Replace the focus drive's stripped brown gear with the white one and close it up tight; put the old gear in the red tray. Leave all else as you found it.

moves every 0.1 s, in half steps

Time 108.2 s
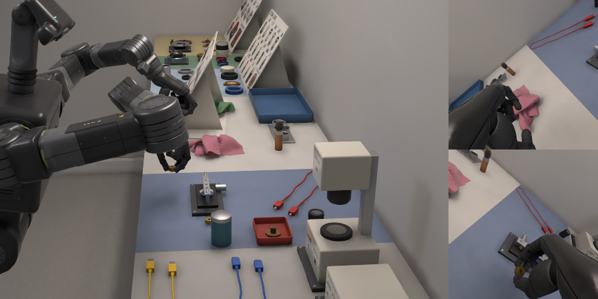C522 R466664635500600500600500507010t515532624i524557625m506557625r490542556l478542551e467609558 L465653700500600500400500493022t516479607i516427608m506457574r490460566l479461559e386624753

R582482515
R582494515
R571500514502500498500
R557502511
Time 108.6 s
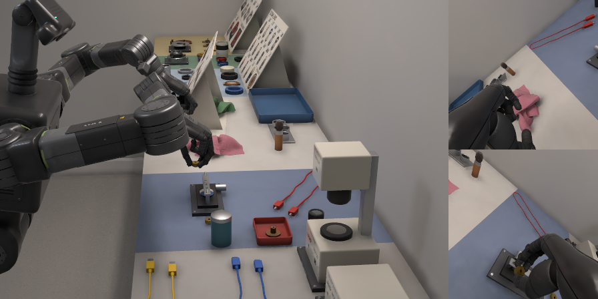C522 R482662639500600500600500507010t515532624i524557625m506557625r490542556l478542551e467610557 L465653700500600500400500493022t516479607i516427608m506457574r490460566l479461559e386624753

R541506509
R524512504
R510514501
hold
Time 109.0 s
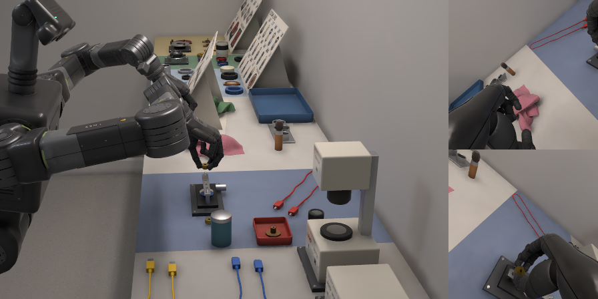C522 R487665640500600500600500507010t515532624i524557625m506557625r490542556l478542551e467612558 L465653700500600500400500493022t516479607i516427608m506457574r490460566l479461559e386624753

hold
hold
hold
R498502496t502515496i497491497r500501500
R498506496
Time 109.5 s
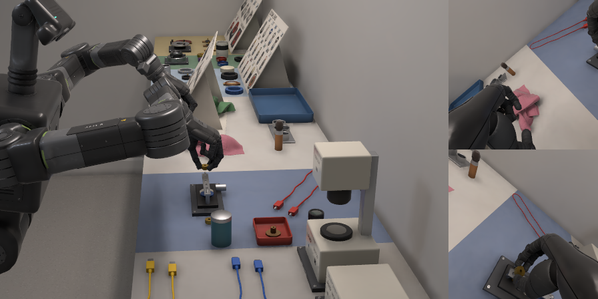C522 R487665640500600500600500507011t515531624i523557626m506557625r490543556l478542551e467612558 L465653700500600500400500493022t516479607i516427608m506457574r490460566l479461559e386624753

R498508498
R498506498
R498506498
R498508498
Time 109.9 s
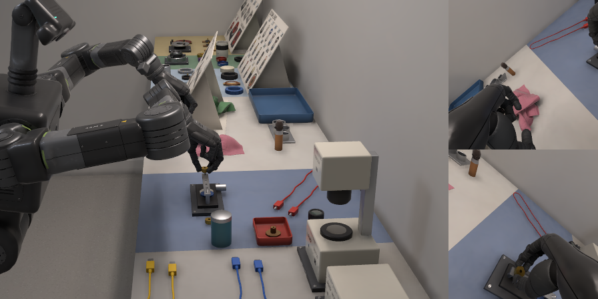C522 R487667640500600500600500507011t516531624i523557626m506557625r490543556l478542551e468613558 L465653700500600500400500493022t516479607i516427608m506457574r490460566l479461559e386624753

R498508498
R498508498
hold
hold
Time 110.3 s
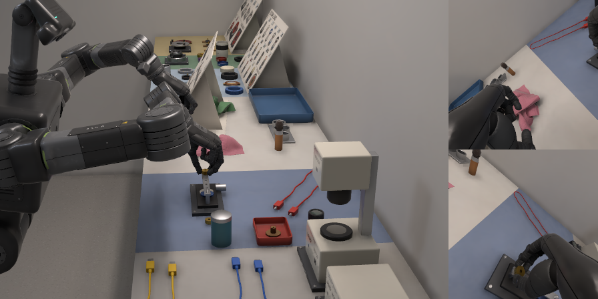C522 R487668640500600500600500507011t516532624i523558626m506557625r490543556l478542551e468614558 L465653700500600500400500493022t516479607i516427608m506457574r490460566l479461559e386624753

hold
R498498498500502500500t500508498i500495498m500496498
R498498498500504500500t500499500i500499500m500499500
Ri500501500m500501500
Rt500498500i499502500m500502500
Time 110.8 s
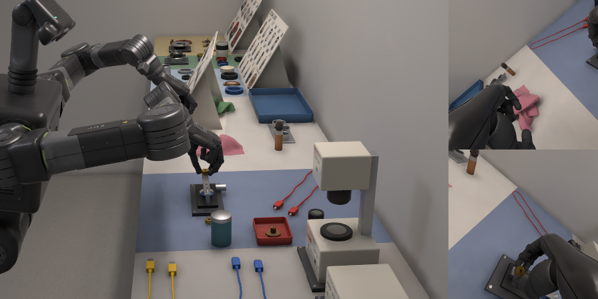C522 R487668640500600500600500505014t516530625i523560626m506559626r490543556l478542551e468614559 L465653700500600500400500493022t516479607i516427608m506457574r490460566l479461559e386624753

Rt500498500i499502500
Rt500497500i499503500m500502500
R498498496500498500500t500493500i500510500m500511500r500499502l500499501
R498496496500496500500t500488499i501514499m500516499r500498506l500498505
Rt499489500i501513500m500514500r500499505l500499504
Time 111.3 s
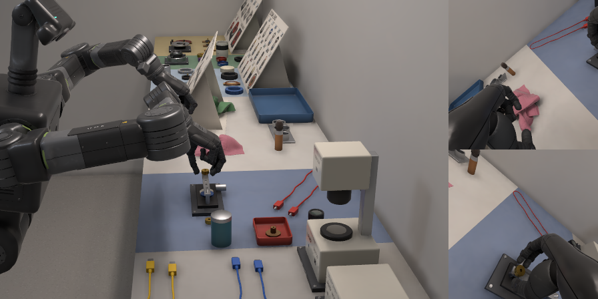C522 R487668639500600500600500506031t516523624i523569626m506569625r490542559l478540553e468614558 L465653700500600500400500493022t516479607i516427608m506457574r490460566l479461559e386624753

R496496502t499495500i501508500r500499503
R487496517r500500502l500500502
R477496532m501501500
R464496527r500500502
